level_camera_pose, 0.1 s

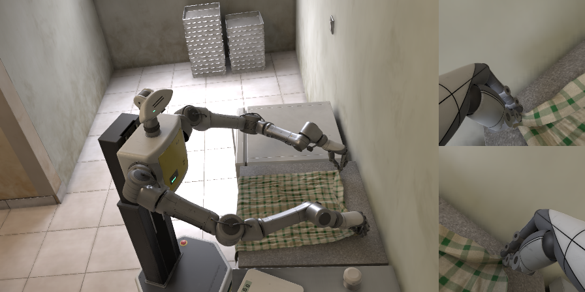R 418 1319 1041, 36 93 7, 93 -36 8, 0, tips 17 44 134, 27 53 135, 5 52 134, -11 51 132. L 437 1321 1425, 22 96 -18, -92 26 29, 0, tips 17 -40 134, 26 -51 135, 8 -51 135, -11 -51 132. Camera 1367, -7 62 78, 99 11 0
R605830510536593507593464508000t500500500i500500500m500500500r500500500 L609830606522596482408526529000t500500500i500500500m500500500r500500500

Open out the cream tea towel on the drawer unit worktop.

R610832510539592501592461502000t504532484i493482492m500493496r500501500 L615832606527595484408530526000t504469486i494517492m498509495
